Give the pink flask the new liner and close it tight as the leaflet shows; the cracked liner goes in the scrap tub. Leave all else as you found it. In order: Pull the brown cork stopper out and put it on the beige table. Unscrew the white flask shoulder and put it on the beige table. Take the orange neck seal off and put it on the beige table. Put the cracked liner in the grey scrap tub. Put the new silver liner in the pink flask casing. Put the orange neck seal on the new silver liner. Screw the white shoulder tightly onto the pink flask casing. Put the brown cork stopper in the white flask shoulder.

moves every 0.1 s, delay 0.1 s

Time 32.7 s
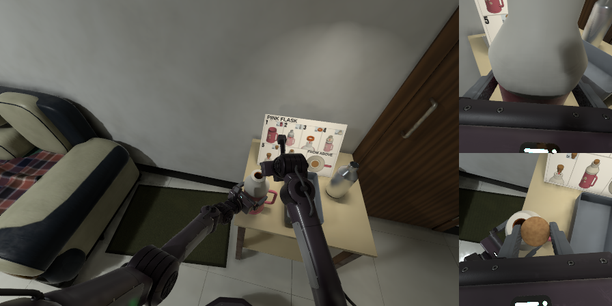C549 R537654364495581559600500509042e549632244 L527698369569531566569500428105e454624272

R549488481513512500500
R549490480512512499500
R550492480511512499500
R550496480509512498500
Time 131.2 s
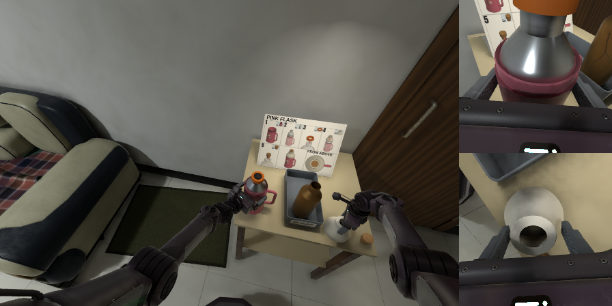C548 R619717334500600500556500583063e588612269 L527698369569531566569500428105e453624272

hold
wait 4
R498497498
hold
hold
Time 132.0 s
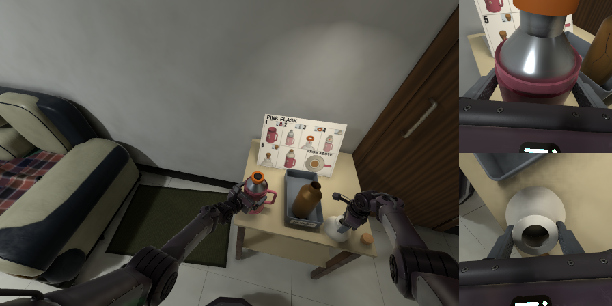C548 R619717334500600500556500583062e588613268 L527698369569531566569500428105e453624272

hold
Re494506498
Re488511494
Re486511495
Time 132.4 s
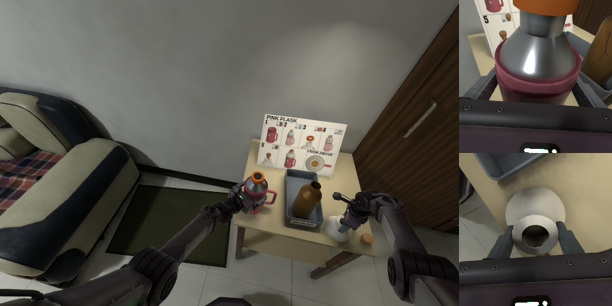C548 R619716334500600500556500583062e585616266 L526698369569531566569500428105e453624272

Re486509497
R499498499500500499500e485507500
R499498499e486505502
Re487504504
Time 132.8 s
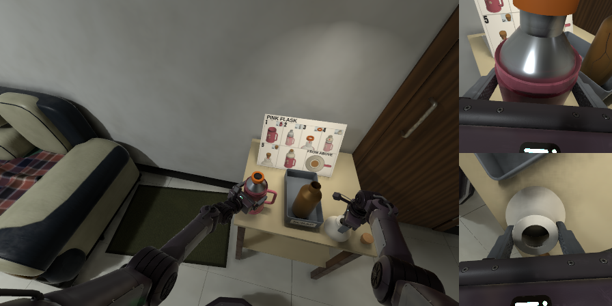C548 R619716334500600500556500583062e579620265 L527698369569531566569500428105e453624272

Re487502506
Re488500508
Re489498510
R499495499e491498509
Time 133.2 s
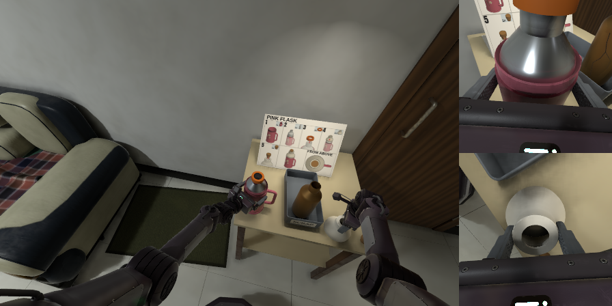C548 R619716334500600500556500583062e573621267 L527698369569531566569500428105e453624272

R498488498e492501502
R498478498
R496467499502498499500
R494458501504496497500
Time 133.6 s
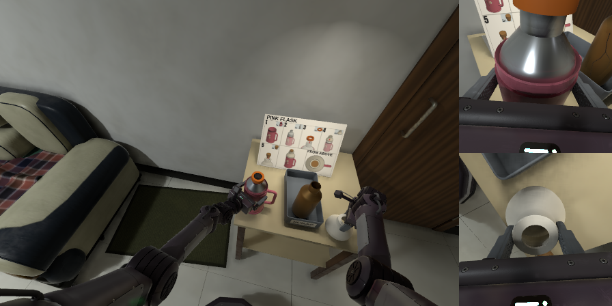C548 R619707334501600501555498584062e568625263 L527698369569531566569500428105e453624272

R489453502506493495500
R486450503508491495500
R485449504509490494500
R486449504509490493500
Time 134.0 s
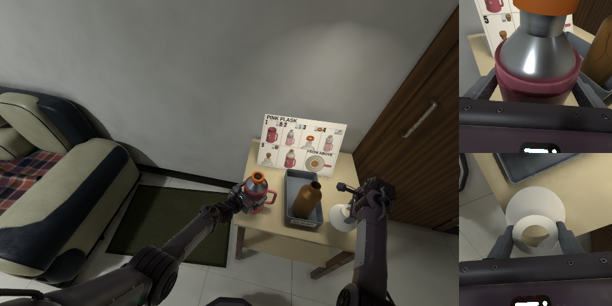C548 R614686336509599513543484589062e561630252 L527698369569531566569500428105e453624273

R485449504509490494500
R484449505508490494500
R481451506508489494500
R477453506507488494500
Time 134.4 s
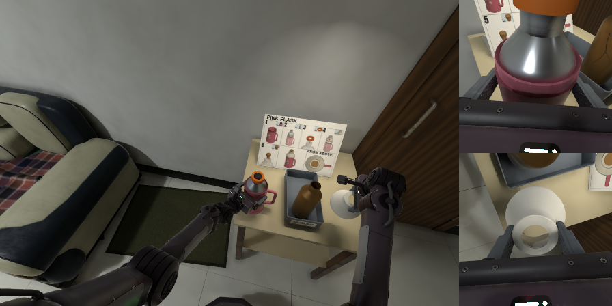C548 R607664339515595528527469591062e557632245 L527698369569531566569500428105e454624273

R472456508505486494500
R467461511503485495500
R462467513501484497500
R456473514499483498500
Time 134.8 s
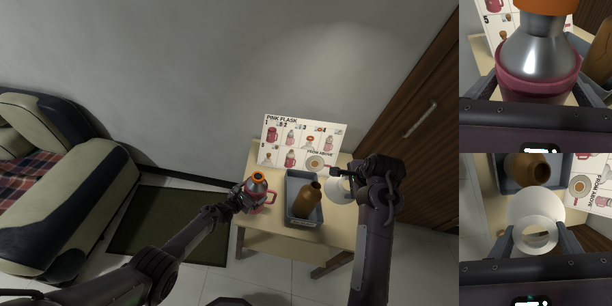C548 R593647344514592536503463593062e556632246 L527698369569531566569500428105e454624273

R452482515497482498500e500496517
R451490515495482499500e499495521
R451496515492482500500
R450500515491483500500
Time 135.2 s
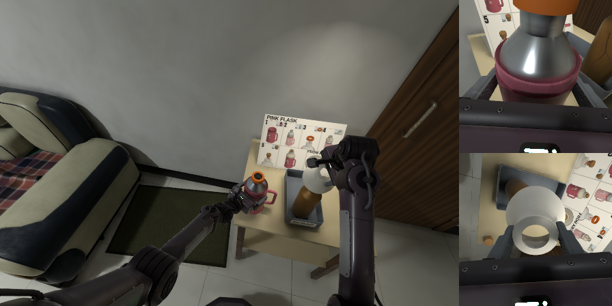C548 R572642351507595531476472593062e555630254 L527698369569531566569500428105e454624272

R449503516491483500500
R450505516491483500500
R450505515491483499500
R451505514491483499500
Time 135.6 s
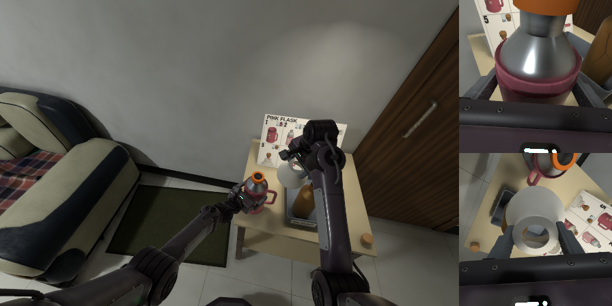C549 R550644359501599517452485587062e550626265 L527698369569531566569500428105e454624272

R451505515491483499500
R454504514491483499500
R461503512492486499500
R471504508495490500500
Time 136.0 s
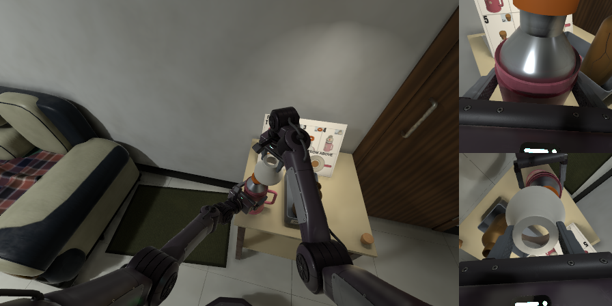C549 R531647365500600503432498574062e543618277 L527698369569531566569500428105e454624272

R483507504497494500500
R492508501499497500500
hold
hold
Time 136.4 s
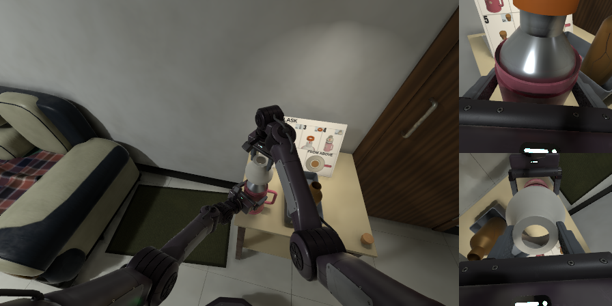C549 R526650367500600500428500569062e541616280 L527698369569531566569500428105e454624272

hold
hold
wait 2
R501500499
R501501499
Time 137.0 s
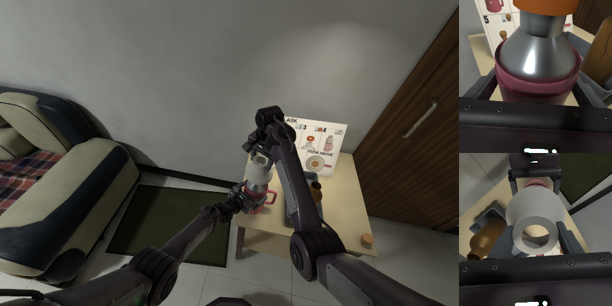C549 R526650367500600500428500569062e541616280 L527698369569531566569500428105e454624272

hold
hold
hold
R500507499500494500500
R500517499500488500500
